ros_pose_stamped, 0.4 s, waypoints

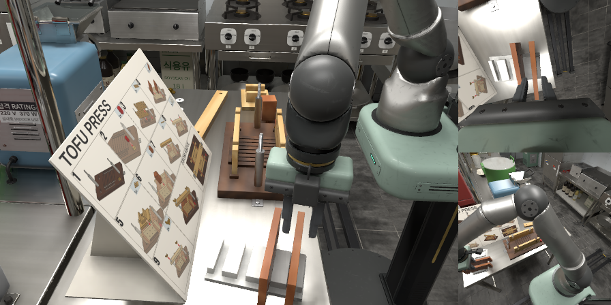R 354 441 118, 0 0 -100, -98 19 0, 28. Camera 443 861 522, 4 -83 -55, -100 -5 1
pose: {position: {x: 0.3538, y: 0.4406, z: 0.1179}, orientation: {x: 0.637, y: -0.771, z: 0.000, w: 0.002}}
gripper: {position: 0.0281}

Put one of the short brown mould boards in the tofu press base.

pose: {position: {x: 0.3540, y: 0.4407, z: 0.0727}, orientation: {x: 0.637, y: -0.771, z: 0.000, w: 0.002}}
